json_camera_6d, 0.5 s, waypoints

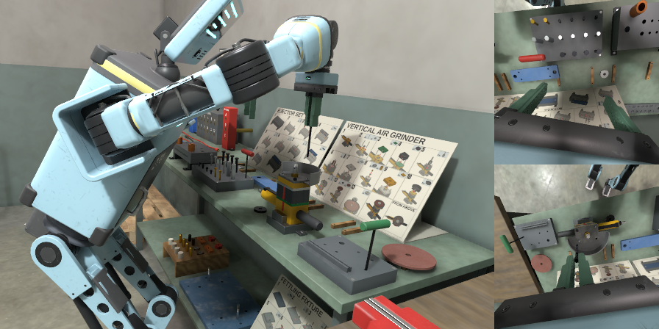R 163 -109 937, -7 97 22, -51 -22 83, 9. L 8 -196 1429, -5 97 25, -18 -25 95, 106. Base. Camera 407, 7 -97 -24
{"right": {"position": [0.163, -0.109, 0.937], "rotation": [-0.860, 0.055, -0.507, -0.506, -0.225, 0.833], "gripper": 0.009}, "left": {"position": [0.008, -0.196, 1.429], "rotation": [-0.983, -0.006, -0.183, -0.175, -0.251, 0.952], "gripper": 0.106}, "base": [0.000, 0.000, 0.000]}

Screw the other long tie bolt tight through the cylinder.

{"right": {"position": [0.141, -0.084, 1.005], "rotation": [-0.736, 0.106, -0.669, -0.674, -0.213, 0.708], "gripper": 0.000}, "left": {"position": [0.008, -0.196, 1.429], "rotation": [-0.983, -0.007, -0.183, -0.175, -0.251, 0.952], "gripper": 0.106}, "base": [0.000, 0.000, 0.000]}
